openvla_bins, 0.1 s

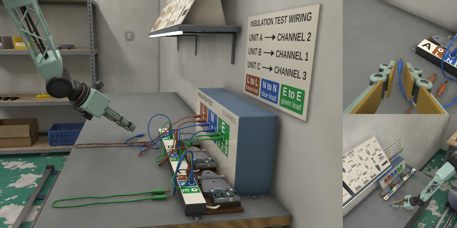R -177 48 1231, 60 46 65, 66 18 -73, 21. Base. Camera 404, 1 -97 -24

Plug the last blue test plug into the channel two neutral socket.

128 129 128 128 128 128 30 128 128 128
